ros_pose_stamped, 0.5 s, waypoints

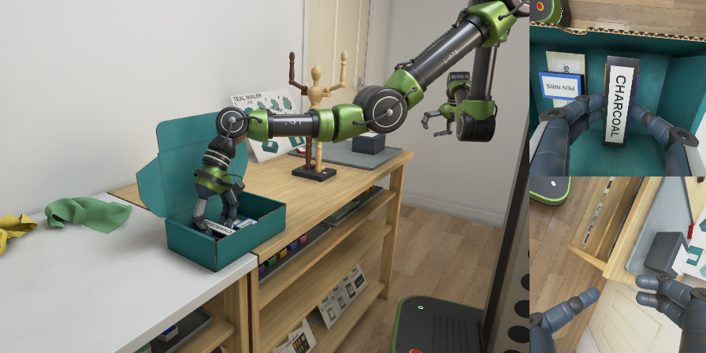R 213 -467 99, 59 14 -79, 73 32 60, 42, tips 0 -30 129, 12 29 131, -12 29 130. L 631 607 52, 0 -3 -100, 24 97 -3, 35, tips 0 26 145, 12 -26 146, -12 -26 146. Base. Camera 203 1250 436, 40 -86 -32, -91 -42 -1
right_pose: {position: {x: 0.2129, y: -0.4671, z: 0.0989}, orientation: {x: 0.532, y: 0.783, z: 0.239, w: 0.217}}
right_gripper: {position: 0.0422}
right_thumb: {thumb_x: 0.0000, thumb_y: -0.0301, thumb_z: 0.1292}
right_index: {index_x: 0.0115, index_y: 0.0293, index_z: 0.1306}
right_middle: {middle_x: -0.0115, middle_y: 0.0291, middle_z: 0.1304}
left_pose: {position: {x: 0.6311, y: 0.6075, z: 0.0523}, orientation: {x: 0.121, y: 0.992, z: -0.017, w: 0.001}}
left_gripper: {position: 0.0353}
left_thumb: {thumb_x: 0.0000, thumb_y: 0.0264, thumb_z: 0.1448}
left_index: {index_x: 0.0115, index_y: -0.0260, index_z: 0.1463}
left_middle: {middle_x: -0.0115, middle_y: -0.0261, middle_z: 0.1461}
base: {forward: 0.0000, left: 0.0000, turn_left: 0.000}

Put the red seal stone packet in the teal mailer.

right_pose: {position: {x: 0.2130, y: -0.4665, z: 0.0994}, orientation: {x: 0.532, y: 0.783, z: 0.239, w: 0.217}}
right_gripper: {position: 0.0415}
right_thumb: {thumb_x: 0.0000, thumb_y: -0.0301, thumb_z: 0.1291}
right_index: {index_x: 0.0115, index_y: 0.0301, index_z: 0.1308}
right_middle: {middle_x: -0.0115, middle_y: 0.0290, middle_z: 0.1304}
left_pose: {position: {x: 0.6311, y: 0.6077, z: 0.0520}, orientation: {x: 0.121, y: 0.992, z: -0.018, w: 0.001}}
left_gripper: {position: 0.0473}
left_thumb: {thumb_x: 0.0000, thumb_y: 0.0324, thumb_z: 0.1448}
left_index: {index_x: 0.0115, index_y: -0.0315, index_z: 0.1463}
left_middle: {middle_x: -0.0115, middle_y: -0.0316, middle_z: 0.1461}
base: {forward: 0.0006, left: -0.0008, turn_left: 0.000}
